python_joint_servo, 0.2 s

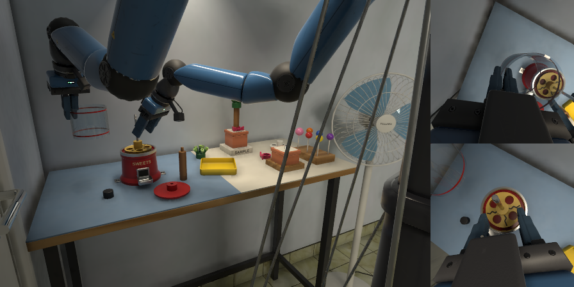R joints -29 24 77 0 -64 0, 633 85 170, 52 28 -81, 48 -88 0, 53. L joints 7 32 81 2 -91 -5, 686 279 239, 36 1 -93, 3 -100 0, 7. Torso joints 845. Camera -177 426 373, 75 -59 -28, -62 -79 -1
right.servo_j([-0.500, 0.413, 1.336, -0.005, -1.121, 0.002])
right.gripper.move(0.053)
left.servo_j([0.115, 0.552, 1.414, 0.028, -1.597, -0.084])
left.gripper.move(0.007)
torso.move(0.845)

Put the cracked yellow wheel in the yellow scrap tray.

right.servo_j([-0.500, 0.447, 1.223, -0.005, -1.043, 0.003])
right.gripper.move(0.046)
left.servo_j([0.115, 0.552, 1.415, 0.030, -1.598, -0.084])
left.gripper.move(0.000)
